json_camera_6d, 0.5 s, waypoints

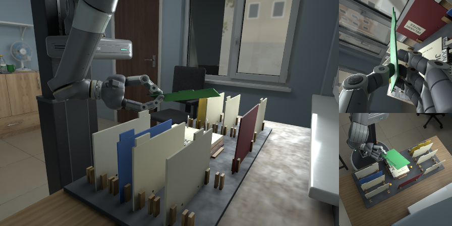R -43 -56 723, 97 9 22, -6 99 -13, 0, tips 0 -11 175, 30 9 178, 0 9 177, -30 9 178. Base. Camera 342, 4 -96 -27
{"arm": {"position": [-0.043, -0.056, 0.723], "rotation": [0.229, -0.109, -0.967, -0.058, 0.990, -0.125], "gripper": 0.000, "thumb": [0.000, -0.011, 0.175], "index": [0.030, 0.009, 0.178], "middle": [0.000, 0.009, 0.177], "ring": [-0.030, 0.009, 0.178]}, "base": [0.000, 0.000, 0.000]}

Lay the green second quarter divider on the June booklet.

{"arm": {"position": [-0.026, -0.015, 0.785], "rotation": [0.053, 0.141, -0.989, -0.167, 0.977, 0.130], "gripper": 0.000, "thumb": [0.000, 0.014, 0.160], "index": [0.030, -0.005, 0.171], "middle": [0.000, -0.004, 0.171], "ring": [-0.030, -0.005, 0.171]}, "base": [0.000, 0.000, 0.000]}
